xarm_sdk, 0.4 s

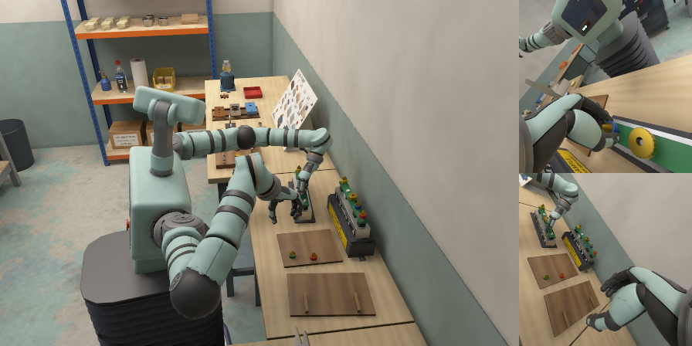R 348 -272 335, 0 0 -100, 98 17 0, 42, tips 13 12 105, 18 66 105, 3 67 105. L 567 126 96, 0 -1 -100, 75 66 0, 16, tips 14 -25 105, 18 -54 105, 3 -54 105. Base. Camera 76 -1029 1002, 22 80 -55, 96 -27 -1
right.set_servo_cartesian([348.2, -272.3, 334.9, -179.9, -0.1, 100.1])
right.set_gripper_position(442)
right.move_thumb(13.0, 11.9, 104.7)
right.move_index(18.3, 66.2, 105.5)
right.move_middle(3.4, 66.6, 105.3)
left.set_servo_cartesian([566.7, 126.4, 96.1, -179.7, 0.2, 131.3])
left.set_gripper_position(172)
left.move_thumb(14.0, -25.0, 104.5)
left.move_index(18.2, -54.0, 105.4)
left.move_middle(3.4, -53.7, 104.7)
base.move(0.0, 0.0, 0.0)

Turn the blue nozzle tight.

right.set_servo_cartesian([348.4, -272.7, 334.7, -179.9, -0.2, 100.1])
right.set_gripper_position(447)
right.move_thumb(13.2, 11.1, 104.6)
right.move_index(18.3, 66.3, 105.5)
right.move_middle(3.4, 67.0, 105.4)
left.set_servo_cartesian([566.2, 125.3, 96.5, -179.9, 0.0, 154.0])
left.set_gripper_position(241)
left.move_thumb(14.3, -22.4, 104.8)
left.move_index(18.2, -58.3, 105.5)
left.move_middle(3.4, -57.6, 104.7)
